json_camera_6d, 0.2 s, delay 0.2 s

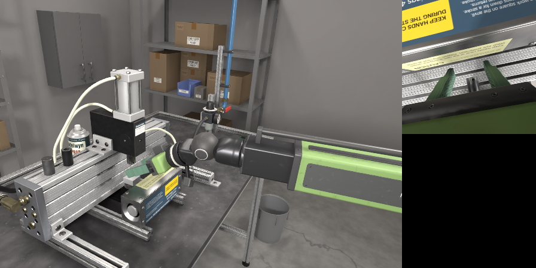R -193 104 845, -80 28 54, -45 32 -83, 63. Camera 574, 6 -92 -39
{"arm": {"position": [-0.193, 0.104, 0.845], "rotation": [0.407, 0.904, 0.128, -0.449, 0.321, -0.834], "gripper": 0.063}}

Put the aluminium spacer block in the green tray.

{"arm": {"position": [-0.213, 0.129, 0.864], "rotation": [0.530, 0.847, 0.052, -0.436, 0.324, -0.840], "gripper": 0.060}}
